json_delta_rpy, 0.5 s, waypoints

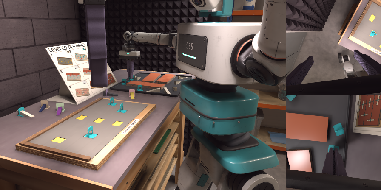R 205 -734 938, 0 0 -100, 75 -66 0, 3. L 458 268 1193, 0 0 -100, 0 -100 0, 128. Base. Camera 475 686 1277, -23 -92 -31, -97 24 -1

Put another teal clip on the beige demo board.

{"right": {"position": {"x": 1.5, "y": 2.9, "z": 64.4}, "grip": 0.00}, "base": {"forward": -0.2, "left": 0.0, "turn_left": 0.0}}
